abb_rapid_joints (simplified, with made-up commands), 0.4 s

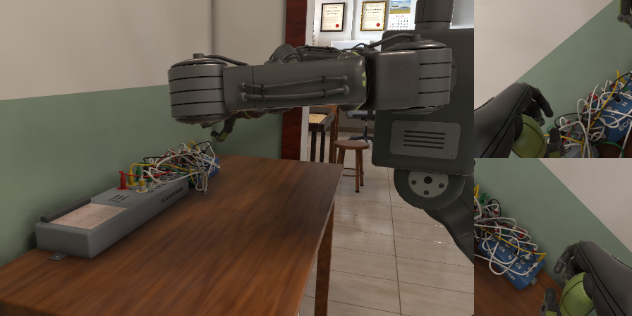R joints 100 62 -95 117 64 -52 45, 521 -203 180, 20 7 -98, 92 34 21, 13, tips 17 27 106, 17 67 107, 6 43 74, -10 40 66, -21 40 59. L joints 86 31 -96 128 10 -90 94, 496 35 166, 57 -6 -82, -82 10 -57, 9, tips 17 -30 106, 18 -63 107, 6 -43 73, -10 -40 66, -21 -39 59. Torso joints 336. Base. Camera 33 881 333, 40 -89 -23, -91 -41 1
T_ROB_R: MoveAbsJ [100.0,62.4,-95.1,116.7,63.5,-52.3,44.5], v10, fine, tool0;
T_ROB_R: g_MoveTo 13.0;
T_ROB_R: Set_thumb [17.3,27.1,106.4];
T_ROB_R: Set_index [17.4,67.1,107.4];
T_ROB_R: Set_middle [6.5,43.2,73.9];
T_ROB_R: Set_ring [-10.0,40.2,65.8];
T_ROB_R: Set_little [-21.0,39.6,59.3];
T_ROB_L: MoveAbsJ [86.0,31.0,-96.2,128.5,10.4,-89.9,94.1], v10, fine, tool0;
T_ROB_L: g_MoveTo 8.5;
T_ROB_L: Set_thumb [17.1,-29.6,105.7];
T_ROB_L: Set_index [17.8,-63.3,106.7];
T_ROB_L: Set_middle [6.3,-43.0,73.2];
T_ROB_L: Set_ring [-9.7,-40.2,65.8];
T_ROB_L: Set_little [-21.2,-39.3,59.1];
Set_torso [336.1];
Set_base [0.0,0.0,0.0];

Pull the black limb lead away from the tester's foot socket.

T_ROB_R: MoveAbsJ [100.2,62.4,-95.0,116.7,63.8,-52.4,44.5], v10, fine, tool0;
T_ROB_R: g_MoveTo 12.8;
T_ROB_R: Set_thumb [17.2,27.2,106.4];
T_ROB_R: Set_index [17.4,67.1,107.2];
T_ROB_R: Set_middle [6.5,43.2,74.1];
T_ROB_R: Set_ring [-10.0,40.2,65.9];
T_ROB_R: Set_little [-20.7,39.5,59.3];
T_ROB_L: MoveAbsJ [82.1,17.7,-101.4,119.2,-1.0,-95.5,99.3], v200, fine, tool0;
T_ROB_L: g_MoveTo 10.6;
T_ROB_L: Set_thumb [17.1,-28.2,106.4];
T_ROB_L: Set_index [17.4,-65.7,107.1];
T_ROB_L: Set_middle [6.7,-43.2,74.1];
T_ROB_L: Set_ring [-9.7,-40.4,65.8];
T_ROB_L: Set_little [-21.3,-39.1,59.4];
Set_torso [334.7];
Set_base [0.0,-0.1,0.0];
